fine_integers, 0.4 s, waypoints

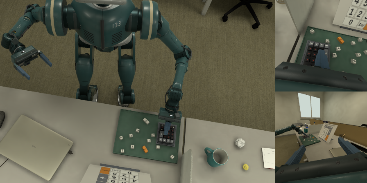R 283 -285 1016, 68 73 -7, 72 -65 25, 110. L 507 325 805, 70 -13 -70, -19 -98 0, 0. Base. Camera 889 55 2117, -42 9 -90, 2 100 9
28328,-28509,101643,-17680,-10513,-18456,11000,50740,32514,80467,28165,-2702,11916,0,0,0,0

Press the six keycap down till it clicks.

28396,-28470,101641,-17692,-10512,-18446,11000,50689,32466,80778,28267,-2691,11670,1,-7,16,0
